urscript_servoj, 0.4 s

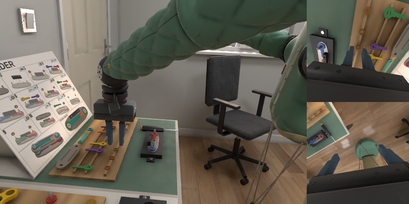R joints 105 22 -79 118 -71 97 -81, 537 84 1114, 0 0 -100, 0 -100 0, 110. L joints -41 114 27 116 100 -67 -37, 649 479 867, 0 0 -100, 97 26 0, 23. Torso joints 564. Base. Camera 359 993 1190, 31 -89 -32, -94 -34 4
servoj([1.8268, 0.3885, -1.3845, 2.0652, -1.2319, 1.7004, -1.4202]) # right
rq_move(0) # right
servoj([-0.7189, 1.9962, 0.4655, 2.0197, 1.7371, -1.1705, -0.6528]) # left
rq_move(203) # left
set_torso([0.564])
set_base([0.000, 0.000, 0.0000])

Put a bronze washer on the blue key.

servoj([-0.7232, 1.9989, 0.4646, 2.0188, 1.7329, -1.1651, -0.6508]) # left
set_base([0.000, 0.000, 0.0002])
